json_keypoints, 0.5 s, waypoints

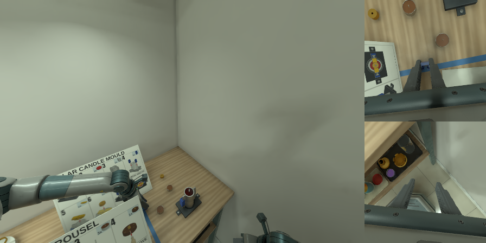R 407 -258 782, 34 16 -93, -11 -97 -21, 56. L 520 231 846, 19 -22 -96, -78 -63 -1, 20. Base. Camera 146 6 1546, 89 5 -45, 6 -100 0
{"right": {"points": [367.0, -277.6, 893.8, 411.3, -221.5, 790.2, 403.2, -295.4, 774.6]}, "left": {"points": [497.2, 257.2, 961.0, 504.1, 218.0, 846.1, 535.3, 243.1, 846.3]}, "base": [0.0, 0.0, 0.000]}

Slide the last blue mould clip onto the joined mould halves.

{"right": {"points": [367.1, -277.9, 893.5, 411.5, -221.8, 790.0, 403.4, -295.7, 774.3]}, "left": {"points": [560.7, 124.1, 1068.4, 575.7, 91.5, 953.5, 591.2, 104.8, 953.5]}, "base": [0.0, -0.1, 0.000]}
